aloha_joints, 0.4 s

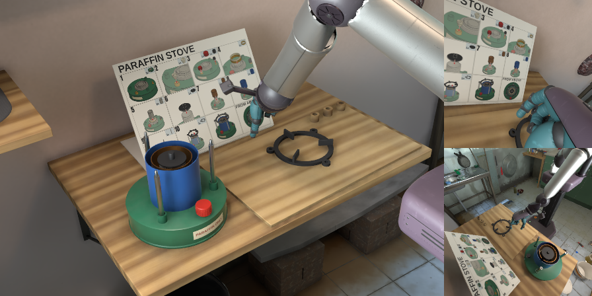R joints -45 57 -32 97 91 -14 -21, 645 121 170, 29 4 -96, 78 -59 21, 36, tips 15 11 124, 15 82 125, 6 43 74, -10 40 66, -21 39 60. Torso joints 807. Base. Camera -318 747 868, 73 -40 -56, -51 -86 -4
[-0.788, 1.001, -0.567, 1.689, 1.580, -0.245, -0.365, 0.38, 0.015, 0.011, 0.124, 0.015, 0.082, 0.125, 0.006, 0.043, 0.074, -0.010, 0.040, 0.066, -0.021, 0.039, 0.060, 0.807, 0.000, 0.000, 0.000]

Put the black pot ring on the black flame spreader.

[-0.684, 1.099, -0.584, 1.753, 1.377, -0.232, 0.042, 0.38, 0.015, 0.012, 0.124, 0.015, 0.082, 0.125, 0.007, 0.043, 0.074, -0.010, 0.040, 0.067, -0.021, 0.039, 0.060, 0.807, 0.000, 0.000, 0.000]
